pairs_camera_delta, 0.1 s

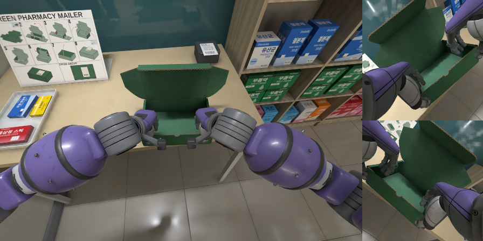R 68 40 531, 0 54 84, -18 -83 53, 34, tips 15 22 124, 21 71 125, 4 71 125, -13 71 121. L -95 46 527, 0 55 84, -11 83 -54, 33, tips 15 -23 124, 21 -71 125, 4 -71 125, -13 -72 121. Base. Head 0 54. Camera 545, 0 -59 -81

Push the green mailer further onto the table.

R: position x=+0 y=+11 z=+16 rotation rx=+0.0 ry=-0.1 rz=+0.4 grip=-1 thumb thumb_x=+0 thumb_y=+0 thumb_z=+0 index index_x=+0 index_y=+0 index_z=+0 middle middle_x=+0 middle_y=-2 middle_z=+0 ring ring_x=+0 ring_y=-1 ring_z=+0 | L: position x=+0 y=+11 z=+17 rotation rx=+0.1 ry=+0.0 rz=+0.0 grip=-1 thumb thumb_x=+0 thumb_y=-1 thumb_z=+0 index index_x=+0 index_y=+1 index_z=+0 middle middle_x=+0 middle_y=+1 middle_z=+0 ring ring_x=+0 ring_y=+1 ring_z=+0 | base forward=+0 left=+0 turn_left=+0.0 | head pan=+0.1 tilt=+0.0
